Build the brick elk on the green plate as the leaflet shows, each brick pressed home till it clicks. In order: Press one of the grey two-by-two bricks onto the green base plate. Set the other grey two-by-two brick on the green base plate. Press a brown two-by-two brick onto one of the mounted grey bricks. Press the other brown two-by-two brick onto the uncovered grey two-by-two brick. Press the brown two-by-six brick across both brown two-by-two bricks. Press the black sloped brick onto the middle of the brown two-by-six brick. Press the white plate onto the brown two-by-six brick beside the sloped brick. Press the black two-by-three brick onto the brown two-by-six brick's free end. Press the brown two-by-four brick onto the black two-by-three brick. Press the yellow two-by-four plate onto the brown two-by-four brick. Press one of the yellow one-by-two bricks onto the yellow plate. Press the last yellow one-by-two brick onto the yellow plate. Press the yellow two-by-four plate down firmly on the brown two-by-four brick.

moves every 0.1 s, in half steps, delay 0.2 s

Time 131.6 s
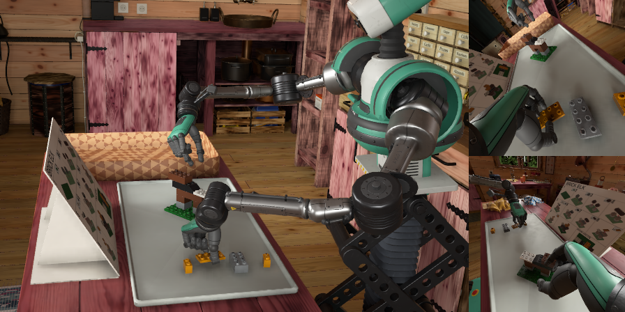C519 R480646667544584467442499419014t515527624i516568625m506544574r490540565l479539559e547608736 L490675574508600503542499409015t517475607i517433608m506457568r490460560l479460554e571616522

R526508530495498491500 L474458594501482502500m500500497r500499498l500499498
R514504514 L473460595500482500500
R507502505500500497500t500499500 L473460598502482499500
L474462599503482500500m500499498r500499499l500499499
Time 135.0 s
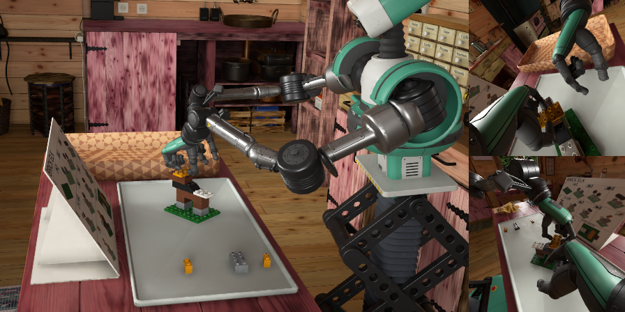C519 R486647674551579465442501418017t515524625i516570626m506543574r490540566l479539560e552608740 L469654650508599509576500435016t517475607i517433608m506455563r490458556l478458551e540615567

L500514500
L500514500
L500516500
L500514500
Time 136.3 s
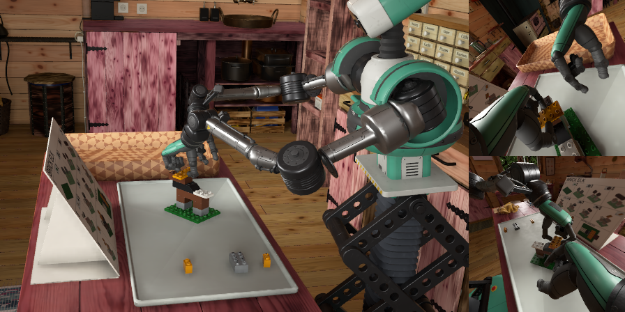C519 R486647674551579465442501418017t515524625i516570626m506543574r490540566l479539560e552608740 L469655650508599509576500435019t517477606i517431607m506455563r490457556l478458551e540616567

L501490502i501505500m500500509
Lt500497500i500504501l500500502
Lt500498500i500504501
L500504500t500498500i500505500
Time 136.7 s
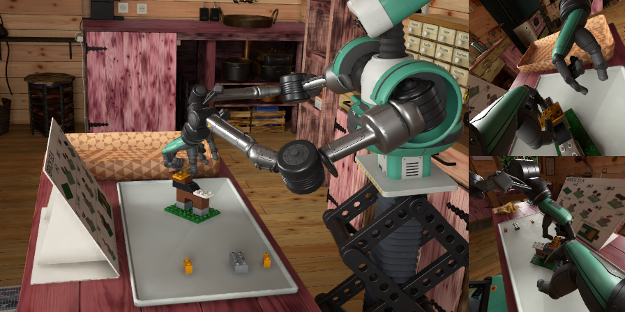C519 R486647674551579465442501418017t515524625i516570626m506543574r490540566l479539560e552608740 L469654650508599509576500435011t517472606i518436608m506456574r490460566l479461559e540615567

L500508500t500497500i501506500
L502514499t500499500i500501499
L502520499t501498499i501503498m500500499r500500499
L502526499t501495497i501505497m500500497r500500497l501499498
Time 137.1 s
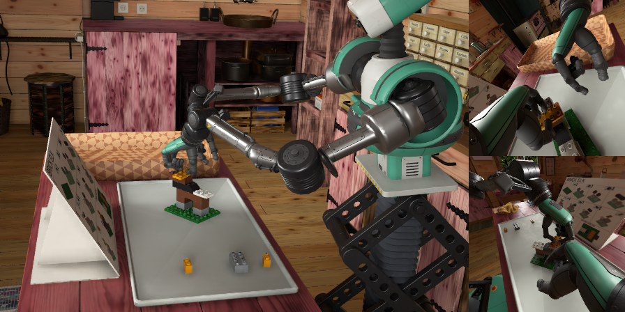C519 R486647674551579465442501418017t515524625i516570626m506543574r490540566l479539560e552608740 L469654650508599510576500435008t517471607i518439608m506456574r490460566l479461559e540615567

L500532500
L500534500i501507497m500500497r500500497l501500497
L499536498t500495498i501508497m500500497r500500497l500500498
L499536498
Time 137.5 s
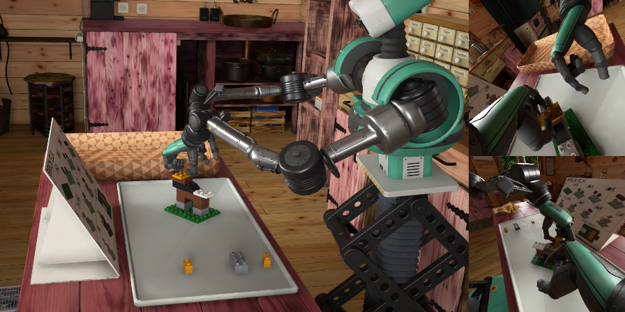C519 R487647673551579465442501418017t515524625i516570626m506543574r490540566l479539560e552608740 L470655650507599510576501435007t518469605i518437607m507456571r490460563l479461557e540616567

Lt500494498i501510497m500500497r500500497l500500498
hold
Lt501493498i502511496m500500497r500499497l501499498
L497534500
L497520500m500500497r500499498l500499498
L499508498t500495499i501508498
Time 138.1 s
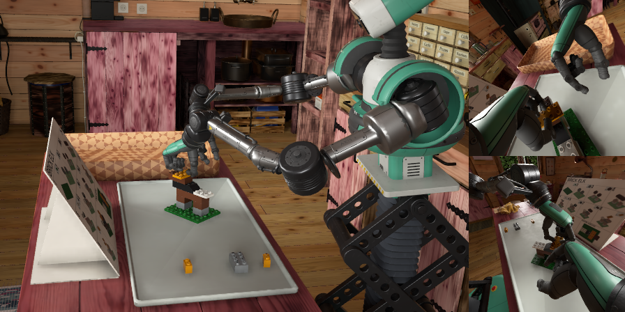C519 R487647674551579465442501418017t515524625i516570626m506543574r490540566l479539560e552608740 L470655650507599510576501435008t518469605i518437607m507456566r490459558l479460553e540616567

L500500500t500498499i500503499m500500501r500501500l500501500
L500496500t500501499i500499499r500500501l500500501
L500490500t500502499i500498499r500500501
L500480500t500503500i500497500
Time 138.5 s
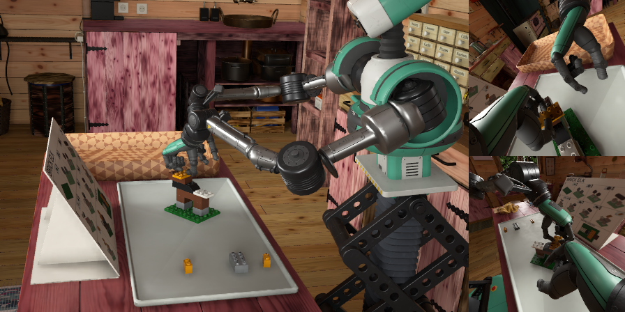C519 R486647674551579465442501418017t515524625i516570626m506543574r490540566l479539560e552608740 L469655650508599509576500435008t518469606i518437607m507456566r490460558l478460553e540616567

L502474499t500503500i500496500m500500501r500500501l501500501
R500500500 L500472500t499502501i499497501m500500504r500500502l500500502e492484496
L500470500t499502501m500500506l500500503
L500472500m500500506r500500502l500500503
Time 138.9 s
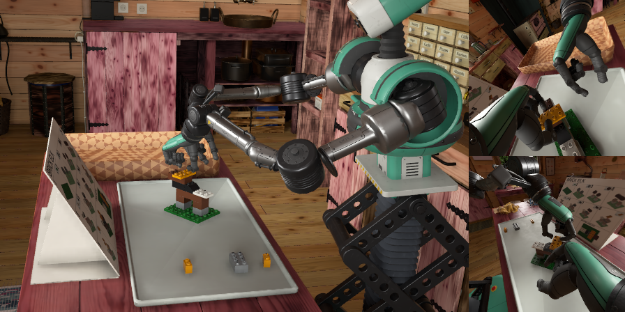C519 R486647674551579465442501418017t515524625i516570626m506543574r490540566l479539560e552608740 L469650650508599509576500435013t518473605i518433607m507456567r490459560l479460554e539614567

L500480500i500499500r500500502
Lm500500502r500500502l500500502
Lr500500502
Lr500500502
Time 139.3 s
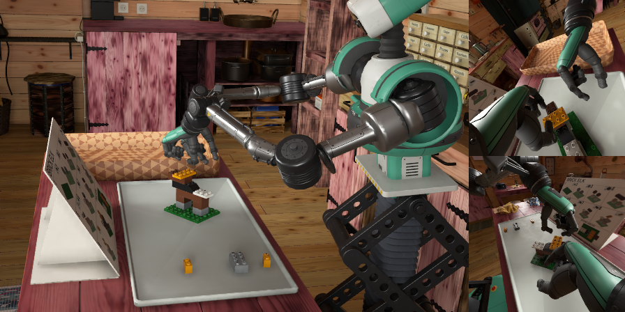C519 R486647674551579465442501418017t515524625i516570626m506543574r490540566l479539560e552608740 L469646650508599509576500435015t517474606i517432608m507456573r490459562l478460557e538612567

Ll500501501
Lt501502504i499496506
Lt501512514i498485515r500500501l501501501
Lt500525517i498472516r500500501
Lt499532512i499469508r500500502
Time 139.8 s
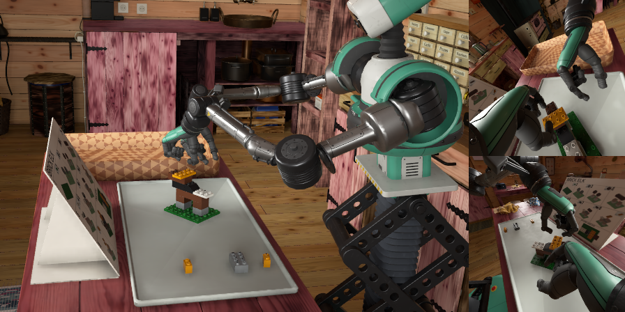C519 R486647674551579465442501418017t515524625i516570626m506543574r490540566l479539560e552608740 L469646650508599509576500435022t518478612i516426616m507456574r490459564l478461559e538612567

Lt500525503
Lt498512499
Lt498505499
hold
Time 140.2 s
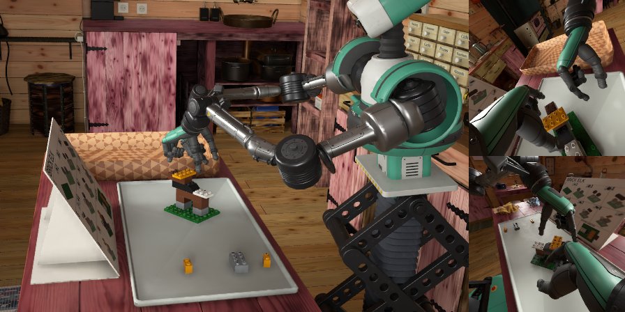C519 R486647674551579465442501418017t515524625i516570626m506543574r490540566l479539560e552608740 L469646650508599509576500435069t517510624i515395624m507456574r490460566l479461559e538612567

hold
R504494489 L503494488500498500500t500494501i500501500
R511488476500504500500 L505490471502496499500t500489501i500507501
R520490454498510501500 L507492444506488498500t500487501i500511502
R528496432498518501500 L509500421512480499500t500488500i500515501
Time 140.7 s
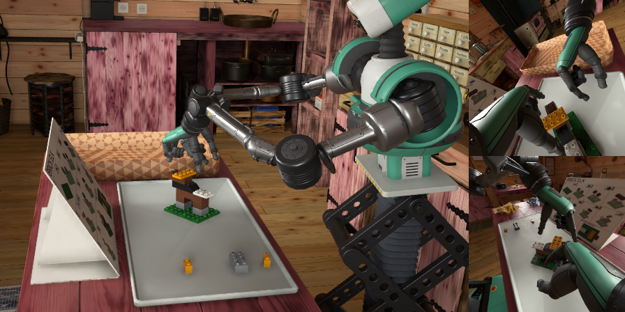C519 R487646672551579465442501418017t515524625i516570626m506543574r490540566l479539560e553608741 L470646649508599510577500436067t515508624i515396624m507456574r490460566l479461559e539612564

R538504412500524500500e518500514 L512508399516472498500t500488500i500513500
R543510403500528500500e514498512 L514516385519470495500t500487500i500511500
R544514397500528500500 L513520380519468495500t500486500i500511500
R544516397500528500500 L514524382519468495500t500488500i500512500
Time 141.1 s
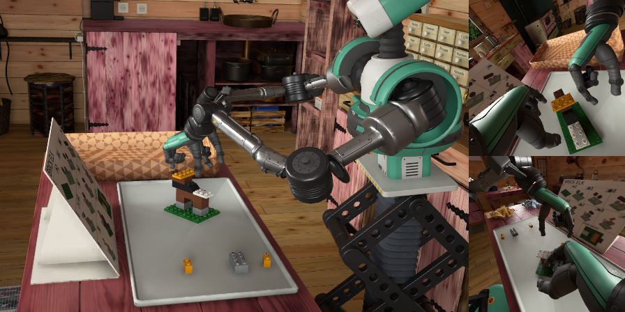C519 R493646657545579459432501427017t515524625i516570626m506543574r490540566l479539560e556608743 L472646632507598520586504449042t515492624i515413625m507456574r490460566l479461559e548618547

R545516396498530501500 L515526384519468495500t500490500i500512500e574506419
R547518397498530501500 L515528384519468495500t500500499i500503500
R548518396500528500500 L515528384519468495500t500494499i501508499m500500499r500500498l500500499
R547520397500528500500 L514530385519468495500t500499500i500503500m500500501r499500500l500500501
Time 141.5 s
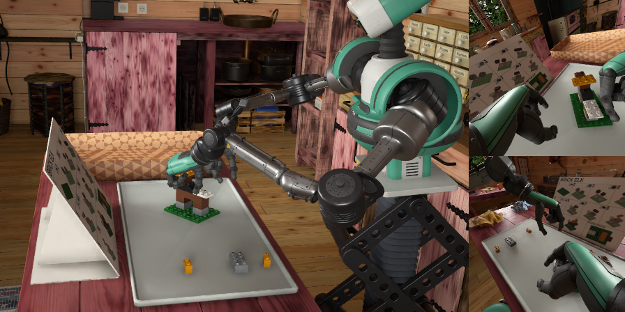C519 R501650636536579450418501443017t515524625i516570626m506543574r490540566l479539560e555611741 L474651608504594535595507471021t515478625i515427626m507456574r490460566l479461559e564620530

R545522399501530502500 L515532386521468494500t500497500l500500501
R544524397500530503500 L516534388521468494500t500497499i500504499m499500500l501500500
R542524398500530503500 L516536388519468495500t500499500i500501500m499500500l501500500
R542526398500532500500e511578400 L514538392518468496500t500497500i500505499r501500499l500500499
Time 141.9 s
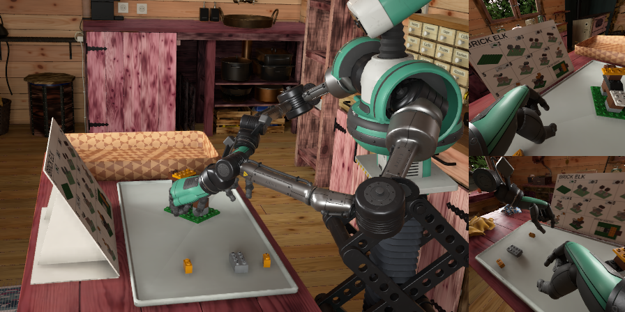C519 R510655614525579445408501460017t515524625i516570626m506543574r490540566l479539560e552624728 L477657585498588548600506495017t515476624i515430625m507457574r490460566l479461560e580618519

R542530401500532500500e516570394 L514538405515472496500t500493499i501509498m500500497r501500497l500500498
R542532404501530502500e522562392 L511536420515476496500t500501500i500498500m500500501r501500500l500501500
R536530416501526502500 L506532447510484497500m500500501r500500501l500500501
R530528431501522502500 L504526469506490498500t500505501
